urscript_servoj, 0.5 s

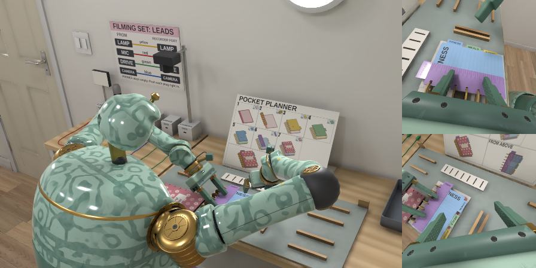R joints 128 40 -126 110 -97 34 7, 567 -103 918, 37 49 -79, 80 -60 0, 110. L joints 110 39 -120 113 -90 22 -20, 494 35 849, 15 -70 -69, -98 -21 0, 64. Torso joints 227. Base. Camera -329 -786 1739, 60 64 -48, 71 -71 -7
servoj([2.2259, 0.7021, -2.1921, 1.9227, -1.7005, 0.5940, 0.1250]) # right
rq_move(0) # right
servoj([1.9154, 0.6890, -2.0886, 1.9644, -1.5658, 0.3834, -0.3412]) # left
rq_move(107) # left
set_torso([0.227])
set_base([0.000, 0.000, 0.0000])

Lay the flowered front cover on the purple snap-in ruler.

servoj([2.2226, 0.7017, -2.1926, 1.9206, -1.7003, 0.5920, 0.1241]) # right
servoj([1.9347, 0.7725, -1.9734, 1.9641, -1.3086, 0.6343, -0.8285]) # left
rq_move(84) # left
set_torso([0.228])
